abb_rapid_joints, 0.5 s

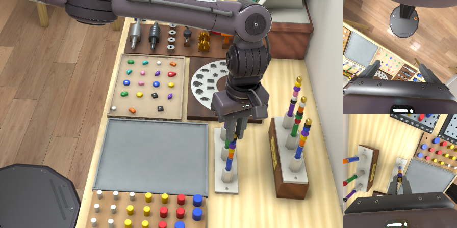R joints 92 49 -116 32 -77 21 -10, 536 -579 168, -1 0 -100, -100 8 1, 12. L joints 155 7 -109 116 -46 53 -150, 304 -52 413, 0 0 -100, 0 100 0, 110. Torso joints 857. Base. Camera 85 -1170 922, 32 65 -69, 90 -43 2
T_ROB_R: MoveAbsJ [92.0,49.0,-116.4,32.5,-77.3,21.3,-9.7], vmax, fine, tool0;
T_ROB_R: g_MoveTo 12.4;
T_ROB_L: MoveAbsJ [155.2,7.0,-108.6,115.9,-46.1,52.8,-150.2], vmax, fine, tool0;
T_ROB_L: g_MoveTo 110.0;
Set_torso [856.7];
Set_base [0.0,0.0,0.0];

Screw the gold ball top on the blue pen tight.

T_ROB_R: MoveAbsJ [89.8,49.6,-112.8,32.5,-76.9,18.9,52.3], vmax, fine, tool0;
T_ROB_R: g_MoveTo 7.4;
T_ROB_L: MoveAbsJ [154.0,6.5,-108.9,116.6,-45.6,51.1,-149.5], vmax, fine, tool0;
Set_torso [867.2];
